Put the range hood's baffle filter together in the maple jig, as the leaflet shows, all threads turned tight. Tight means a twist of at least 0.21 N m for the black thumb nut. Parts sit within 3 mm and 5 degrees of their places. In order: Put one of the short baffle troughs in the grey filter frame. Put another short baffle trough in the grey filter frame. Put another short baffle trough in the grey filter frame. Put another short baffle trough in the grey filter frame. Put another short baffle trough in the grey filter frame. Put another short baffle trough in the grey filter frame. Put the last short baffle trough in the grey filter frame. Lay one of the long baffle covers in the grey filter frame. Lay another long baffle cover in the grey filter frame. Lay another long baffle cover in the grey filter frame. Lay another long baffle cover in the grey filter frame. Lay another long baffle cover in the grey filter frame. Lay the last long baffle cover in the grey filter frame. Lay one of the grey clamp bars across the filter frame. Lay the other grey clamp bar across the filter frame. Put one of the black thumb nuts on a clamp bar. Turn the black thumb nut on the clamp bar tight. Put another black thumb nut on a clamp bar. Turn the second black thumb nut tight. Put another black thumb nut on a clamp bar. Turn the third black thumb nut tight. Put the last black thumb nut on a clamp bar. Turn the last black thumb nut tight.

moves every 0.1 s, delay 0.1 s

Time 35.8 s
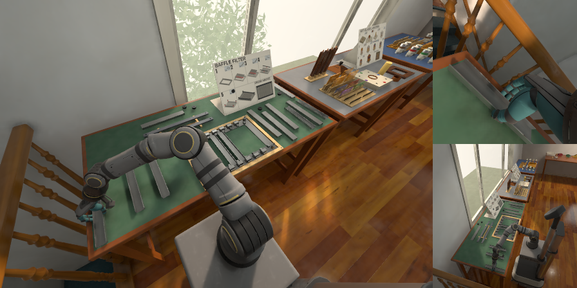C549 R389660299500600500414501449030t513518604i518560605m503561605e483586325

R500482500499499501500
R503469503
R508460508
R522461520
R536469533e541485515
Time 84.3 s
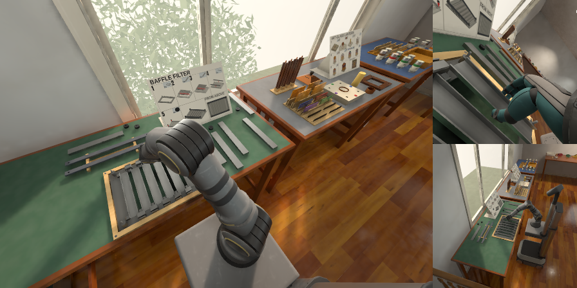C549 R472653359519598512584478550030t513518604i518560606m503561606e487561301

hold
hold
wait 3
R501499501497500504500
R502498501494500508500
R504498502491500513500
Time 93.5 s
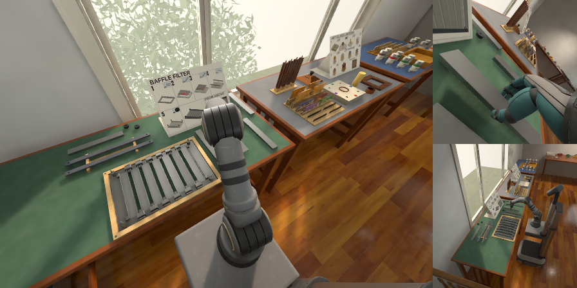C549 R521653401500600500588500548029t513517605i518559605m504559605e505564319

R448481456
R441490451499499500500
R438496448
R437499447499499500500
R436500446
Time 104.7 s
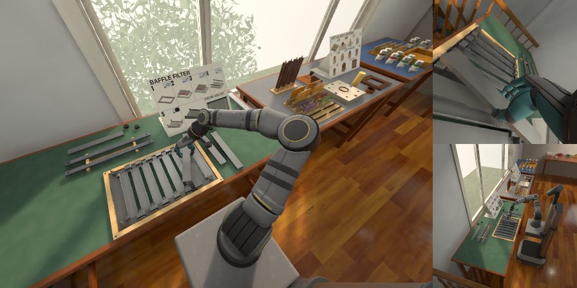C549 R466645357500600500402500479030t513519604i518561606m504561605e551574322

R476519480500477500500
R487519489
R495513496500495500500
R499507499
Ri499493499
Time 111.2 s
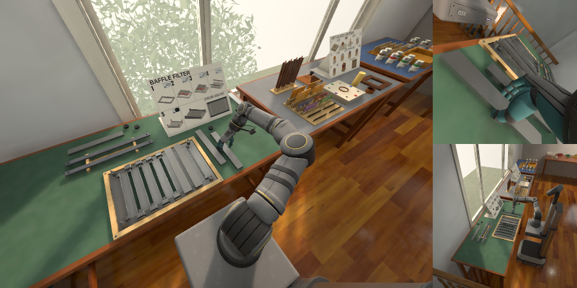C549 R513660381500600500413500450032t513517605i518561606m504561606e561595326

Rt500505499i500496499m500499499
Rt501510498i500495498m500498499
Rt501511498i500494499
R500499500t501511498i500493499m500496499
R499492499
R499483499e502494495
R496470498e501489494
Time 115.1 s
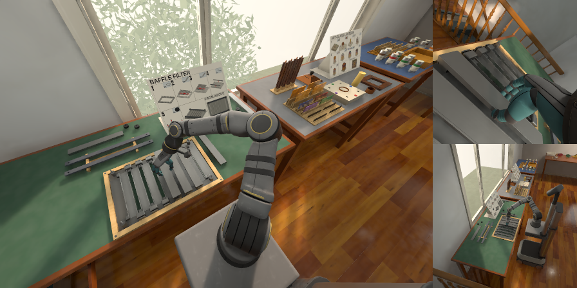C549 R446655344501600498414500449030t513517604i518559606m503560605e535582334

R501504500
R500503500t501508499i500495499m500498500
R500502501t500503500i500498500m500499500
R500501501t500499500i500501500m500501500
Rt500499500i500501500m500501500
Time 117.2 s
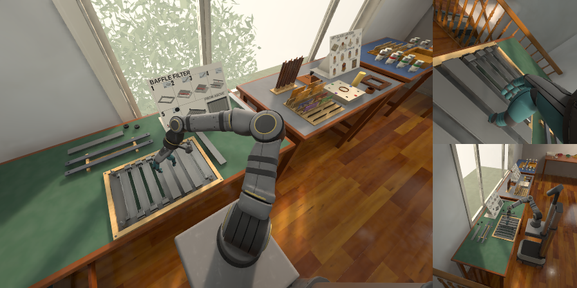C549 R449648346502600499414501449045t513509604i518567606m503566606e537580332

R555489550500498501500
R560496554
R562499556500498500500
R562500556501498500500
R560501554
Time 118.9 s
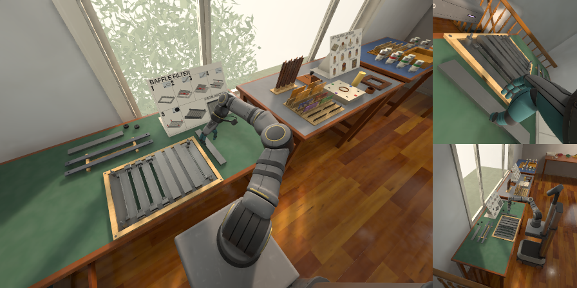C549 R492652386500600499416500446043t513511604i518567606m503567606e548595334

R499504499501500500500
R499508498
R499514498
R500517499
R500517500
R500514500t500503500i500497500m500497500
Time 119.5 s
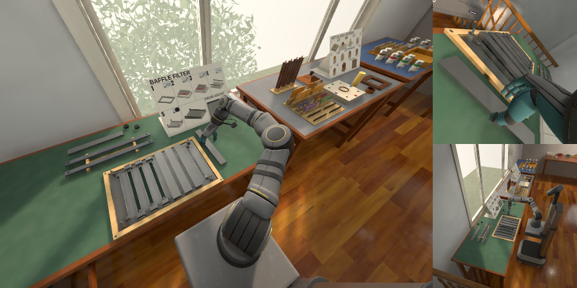C549 R492656385500600500416500446043t513511604i518567606m503567606e549596334

R500511500t500505500i500495500m500495500
R500508500t500505500i500495500m500495500
Rt500505500i500494500m500494500
Rt500504500i500493500m500494500
Rt500499500i500493500m500499500
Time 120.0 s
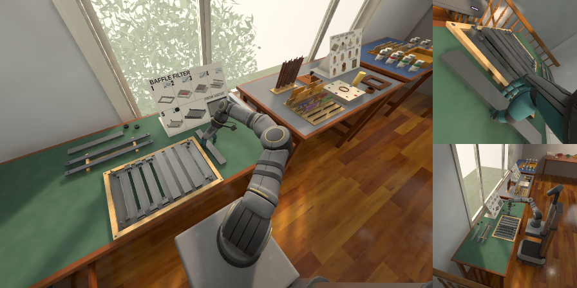C549 R492660385500600500416500446032t513516605i518561606m503561606e549597335

Rt500503499i500497499m500499499
Rt501509499i500496499m500499499
Rt501513498i500496498m500497499
R500498500t501511498
R499491500t501511498i500493498m500496499
R498480500500500499500
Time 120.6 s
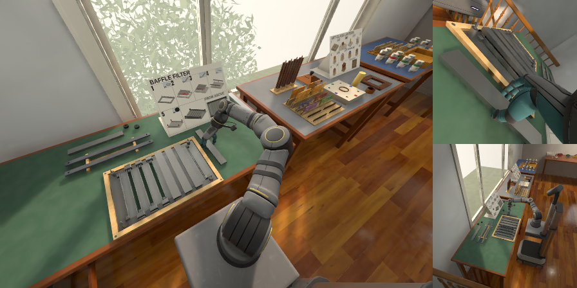C549 R492660385500600500416500446030t513517604i518559605m503560605e549597335

R495467497t500510498
R489459492
R474461479e500478492
R459470465500501500500
R446482454
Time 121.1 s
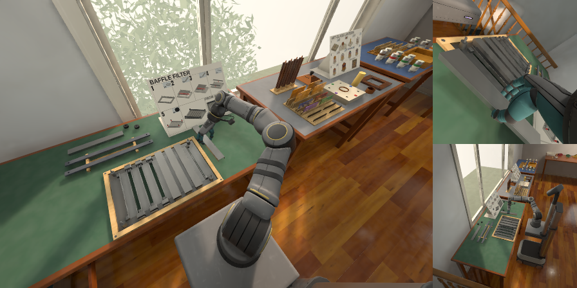C549 R487648382501600501416501446030t513517604i518559605m503560605e548591333

R440491448
R437497445499501501500
R436499444
R435500444499501501500e479487502
R436500444e474487503
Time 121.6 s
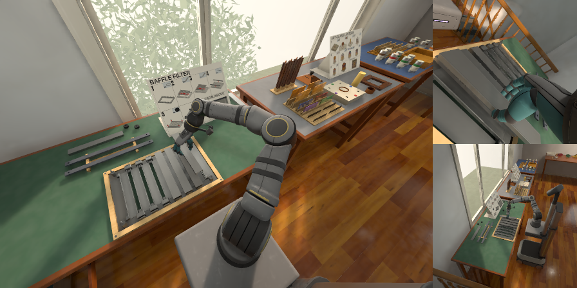C549 R464645362501600500415501447030t513517604i518559605m503560605e545583331

R437501446500501500500e469488504
R441503449
R449509456500501501500
R460515465500501501500
R474519477
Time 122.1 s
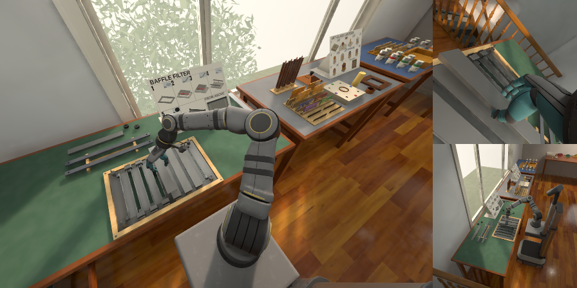C549 R439647341501600500414501448030t513517604i518559605m503560605e531578333

R486519488
R495514495
hold
hold
hold
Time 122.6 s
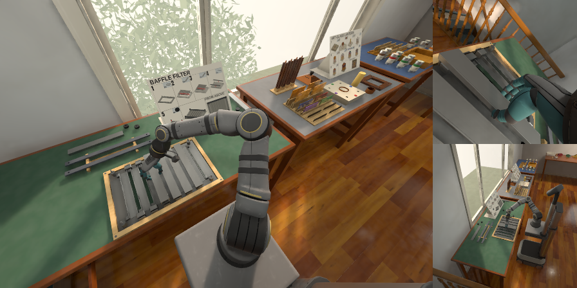C549 R436652337500600500414501449030t513517604i518559605m503560605e528579334

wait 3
R500500500501501500500
R499501500502501501500
R499504500
R500507500
R500508500
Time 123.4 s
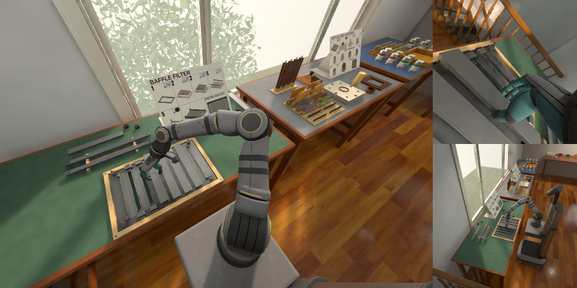C549 R435653337500600502414501449030t513517604i518559605m503560605e528579334

R501508500
R500506500
R500505500
R500503500
R501503500t501508499i499495499
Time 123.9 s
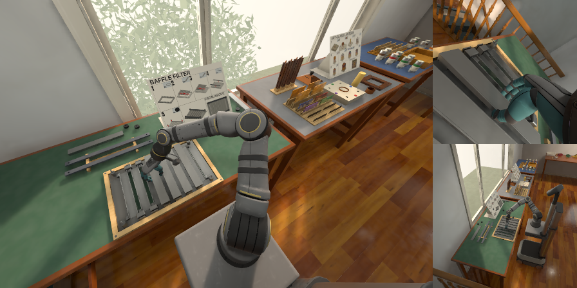C549 R435656337500600502414501449030t513517604i518559605m503560605e527580335

R501502500t500503500i500498500m500499500
Rt500499500i500501500m500501500
R500501500t500499500i500501500m500502500
Rt500498500i500502500m500502500
hold
Rm500501500
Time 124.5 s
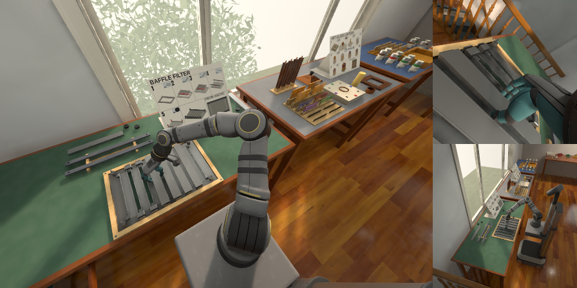C549 R435657337500600502414501449034t513515605i518561605m503562605e527580335

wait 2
R501491501
R502482502t500497500i500502500m500502500
R506472505t500495500i500505500m500505500
R514467511t500497500
R529471521501500501500t500499500
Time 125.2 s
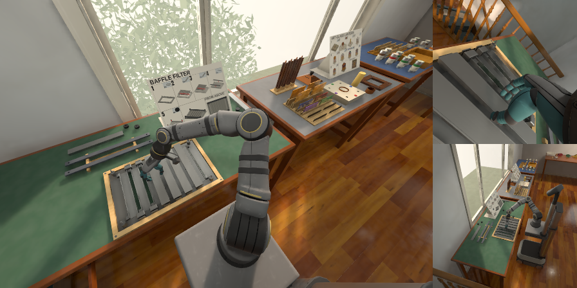C549 R436653338500600502414501449039t513512605i518564605m503564605e528579334

R543478532502500501500
R554487540503500502500
R560493544503500502500
R563498546503500502500e541513490
R564499547503500502500e538515490
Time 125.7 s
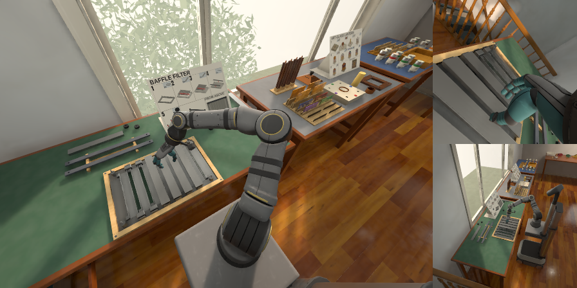C549 R454644352497600505414500449043t513511605i518567605m503567605e545579329

R564500548503500501500e533516491
R564500547504500501500
R564500547504500501500
R564500547503500501500
R564500547503500502500
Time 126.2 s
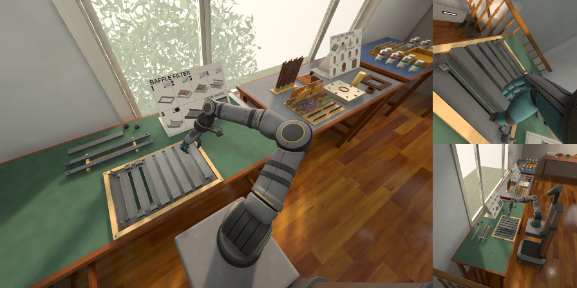C549 R479644370494599510414500449043t513511605i518567605m503567605e556585325

R563500547503500502500
R563500547504500502500
R563500546
R561500544503500501500e497521511
R557500542503500501500
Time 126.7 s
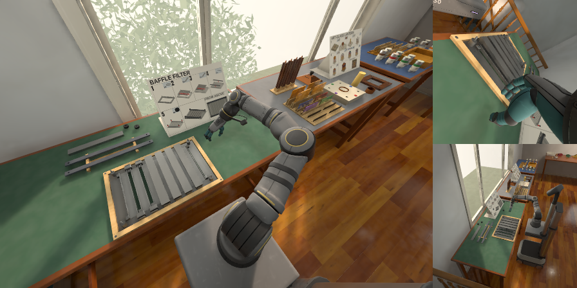C549 R501644387491599514414500449043t513511605i518567605m503567605e559590326

R549501536503501501500
R541501530
R531500523502500500500
R522500517
R513500510501500500500
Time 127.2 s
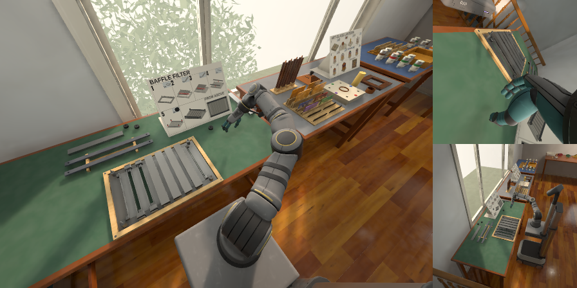C549 R522644402490598517414500450043t513511605i518567605m503567605e553598333

hold
hold
R500499501
hold
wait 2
R500495500e501496500
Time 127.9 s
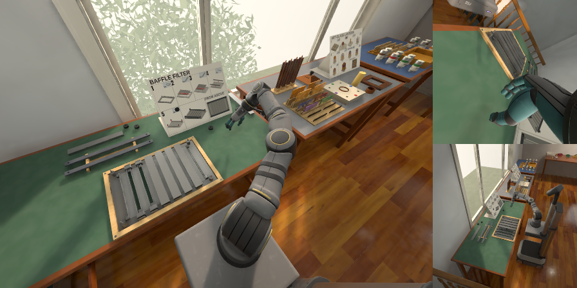C549 R524644404490598518414500450043t513511605i518567605m503567605e552599334

R500488500e501488500
R500478500e501479500
R500470500e500472500
R499464500e499467500
R499464500e499467500
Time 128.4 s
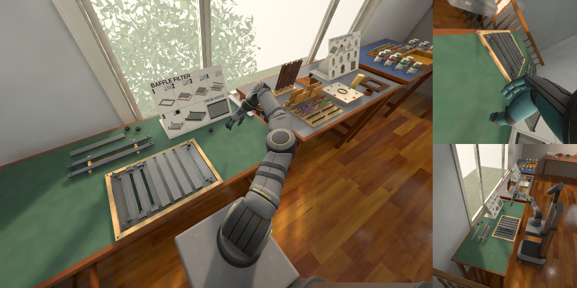C549 R524644404490598518414500450043t513511605i518567605m503567605e552599334

R499466500e499468500
R500469500e500470500
R500472500e501471500
R500477500e502473500
R500485500
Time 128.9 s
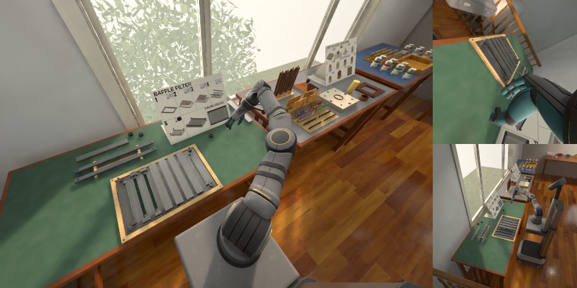C549 R524643404490598518414500450043t513511605i518567605m503567605e552598334

hold
hold
hold
hold
B501499500
B506494500
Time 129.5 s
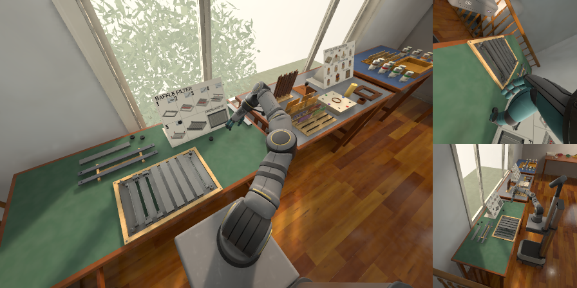C549 R524645404490598518414500450043t513511605i518567605m503567605e552600334

B515487500
B524478500
B531471500
B538465500
B543461500
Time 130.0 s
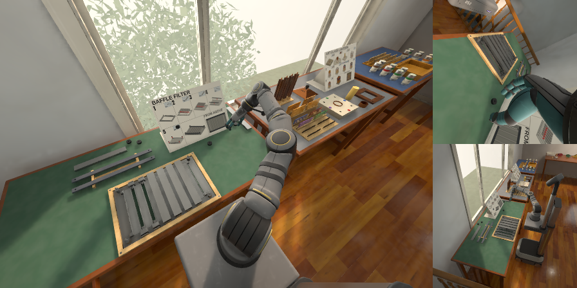C549 R524644404490598518414500450043t513511605i518567605m503567605e553600337

B546457500
B548456500
B549455500
B547457500
B544460500
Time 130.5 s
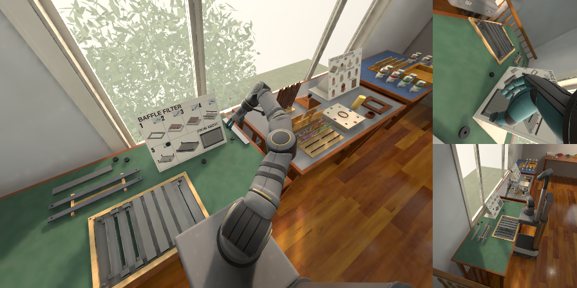C549 R524645404490598518414500450043t513511605i518567605m503567605e552600334

B539464500
B533469500
B526476500
B518483499
B509491500
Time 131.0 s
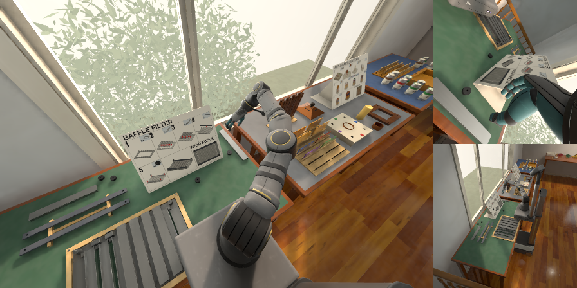C549 R524645404490598518414500450043t513511605i518567605m503567605e552600333

hold
hold
hold
hold
R500502501
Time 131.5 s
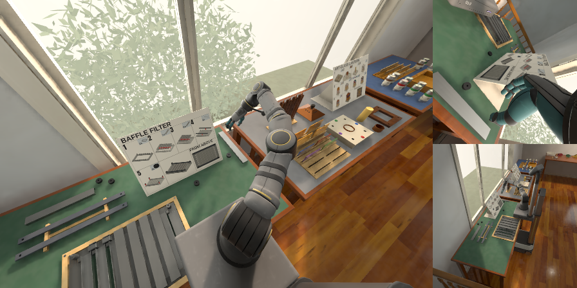C549 R524645404490598518414500450043t513511605i518567605m503567605e552600334

R500511500
R500524500500499500500
R500538500
R500548500
R499553500
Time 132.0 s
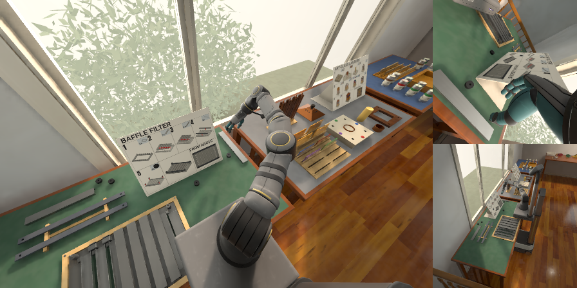C549 R524651404489598518414500449043t513511605i518567605m503567605e553602334

R499552500
R499546500
R500538500
R500528500
R500519500
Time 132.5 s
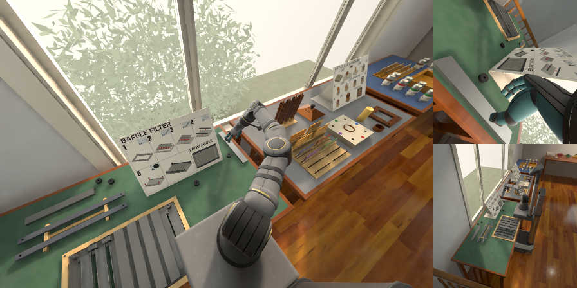C549 R524671404489598518414500449043t513511605i518567605m503567605e552612335

R500511500
hold
hold
hold
hold
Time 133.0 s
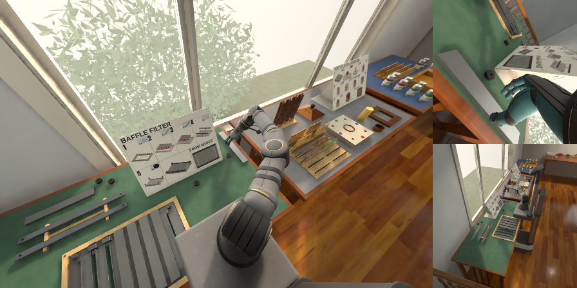C549 R524675404489598518414500449043t513511605i518567605m503567605e552613335

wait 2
R500504500
R500508499
R500514499
R500516499
R500517500
R500515500t500504500i500497500m500497500
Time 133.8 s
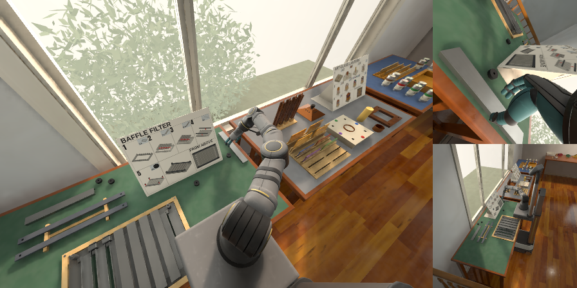C549 R524678404489598518414500449043t513511605i518567605m503567605e552615335

R500511500t500506500i500495500m500495500
R500507500i500495500m500495500
R499504500t500505500i500495500m500495500
Rt500505500i500495500m500495500
Rt500499500i500499500m500494500
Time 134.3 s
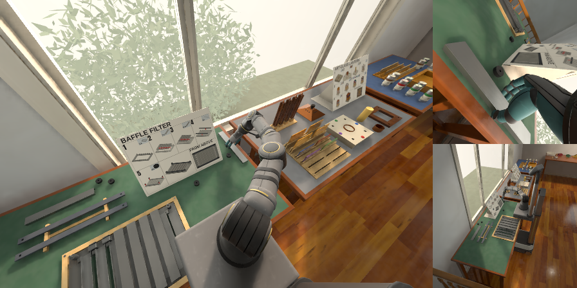C549 R524683404489598518414500449032t513517605i518561606m503562606e550617336

Rt500503499i500497499m500499499
Rt501509498i500495499m500499499
Rt501512498i500495499
R500499500500501500500m500498499
R500492500i499494499m500497499
R500483500501501500500
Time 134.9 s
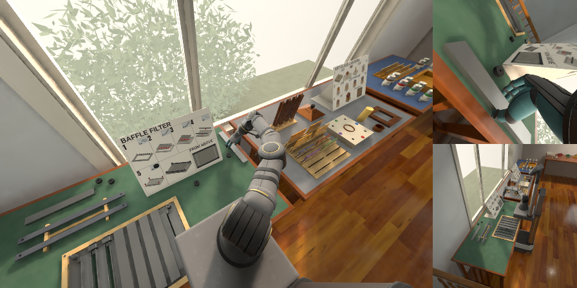C549 R524683404489598518414500449030t513518604i518560605m503561605e550617336

R500470500e511485495
R501458498500501500500e512479493
R500446494499503500500e516472490
R499436490499506500500e521463483
R495431483499513499500e529456472
